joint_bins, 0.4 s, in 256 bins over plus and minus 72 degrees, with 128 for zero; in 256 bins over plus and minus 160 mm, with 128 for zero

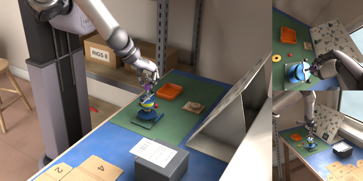R joints 138 25 15 125 4 11 -55, 447 -80 149, 1 0 -100, 78 62 1, 8, tips 13 28 104, 20 47 105, 5 49 105, -8 34 52. Torso joints 743. Base. Camera 931 -831 652, -50 70 -51, 82 57 -1

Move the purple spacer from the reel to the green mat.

133 108 134 127 144 131 142 0 128 128 128 128 128 128 128 128 128 128 128 126 128 128 128 128
